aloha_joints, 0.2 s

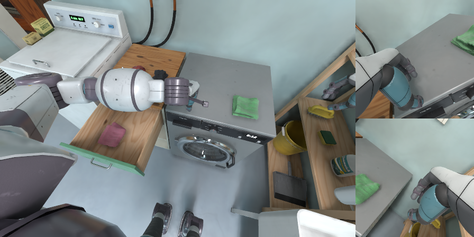R joints 22 61 4 119 57 -68 15, 630 -439 1082, 16 3 -99, 97 18 17, 27, tips 21 34 153, 30 82 154, 6 82 154. L joints 68 48 -77 130 20 -83 81, 571 82 949, 10 -5 -99, -99 0 -10, 54, tips 21 -21 153, 30 -96 155, 6 -95 154. Torso joints 532. Base. Head 17 58. Camera 140 20 1493, 50 15 -85, 30 -96 0
[1.187, 0.832, -1.338, 2.276, 0.357, -1.451, 1.410, 0.45, 0.021, -0.021, 0.153, 0.030, -0.096, 0.155, 0.006, -0.095, 0.154, 0.388, 1.066, 0.068, 2.069, 1.002, -1.182, 0.256, 0.22, 0.021, 0.034, 0.153, 0.030, 0.082, 0.154, 0.006, 0.082, 0.154, 0.532, 0.000, 0.000, 0.000, 0.300, 1.018]

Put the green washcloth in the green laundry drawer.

[1.197, 0.749, -1.339, 2.231, 0.346, -1.465, 1.423, 0.45, 0.021, -0.021, 0.153, 0.030, -0.095, 0.155, 0.006, -0.094, 0.154, 0.387, 1.066, 0.070, 2.070, 1.004, -1.181, 0.255, 0.22, 0.021, 0.035, 0.153, 0.030, 0.082, 0.154, 0.006, 0.081, 0.155, 0.531, 0.000, 0.000, 0.000, 0.298, 1.017]
